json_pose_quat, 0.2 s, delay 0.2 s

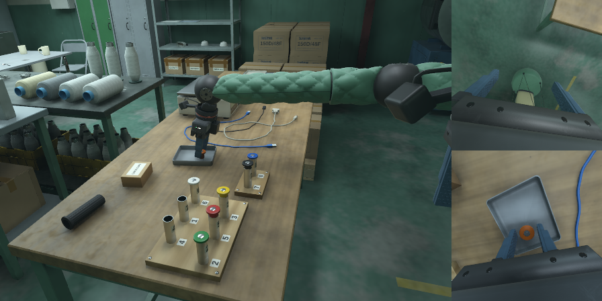R 1128 -402 32, 20 1 -98, 0 -100 -1, 42. L 625 146 279, 0 0 -100, 0 -100 0, 110. Camera 776 434 497, 27 -85 -46, -96 -29 -3
{"right": {"position": [1.128, -0.402, 0.032], "rotation": [0.004, -0.995, -0.001, -0.098], "gripper": 0.042}, "left": {"position": [0.625, 0.146, 0.279], "rotation": [0.001, -1.000, 0.000, 0.001], "gripper": 0.110}}

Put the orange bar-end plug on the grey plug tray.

{"right": {"position": [1.125, -0.403, 0.109], "rotation": [0.005, -0.995, 0.000, -0.098]}, "left": {"position": [0.625, 0.146, 0.280], "rotation": [0.001, -1.000, 0.000, 0.000]}}
